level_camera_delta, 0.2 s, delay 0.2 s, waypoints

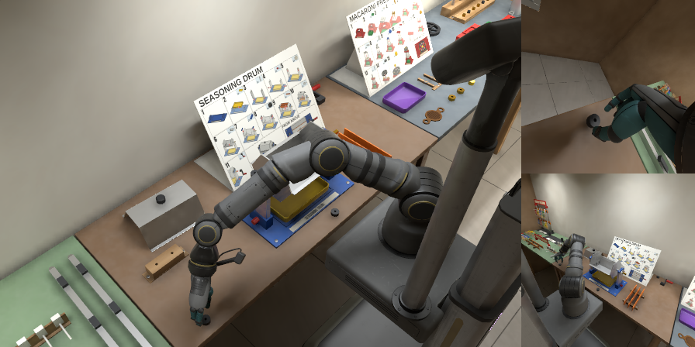R -143 1075 575, 0 100 0, -29 0 -96, 20, tips 13 17 104, 13 62 105, 6 36 62. Base. Camera 1116, -1 72 69, 100 1 0

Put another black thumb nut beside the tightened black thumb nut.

R502511499500500500499t500500500i501499500m500500499 B500501500
